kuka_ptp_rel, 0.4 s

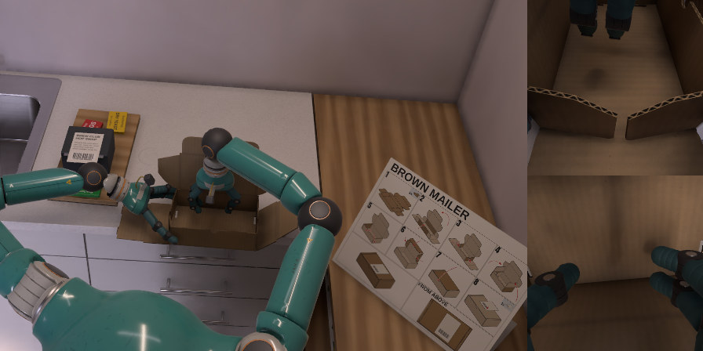R joints 132 35 -81 80 104 -88 -32, 527 47 975, 9 3 -100, -26 96 0, 56, tips 0 -37 145, 12 36 146, -12 36 147. L joints 63 87 -37 120 -54 34 -136, 491 129 940, 26 -84 -47, -96 -29 -2, 126, tips 0 79 143, 12 -72 146, -12 -68 147. Torso joints 383. Base. Camera -598 -361 2246, 70 18 -69, 33 -94 9

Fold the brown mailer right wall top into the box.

R: PTP_REL {A1 2.33, A2 5.06, A3 2.41, A4 2.28, A5 -2.31, A6 -0.49, A7 -3.71}
R: GRIP(56.3)
L: PTP_REL {A1 0.21, A2 0.21, A3 -0.42, A4 0.33, A5 -0.26, A6 0.27, A7 0.97}
L: GRIP(117.2)
L: SET_thumb({thumb_x 0.0, thumb_y -1.3, thumb_z 0.1})
L: SET_index({index_x 0.0, index_y -1.1, index_z 0.0})
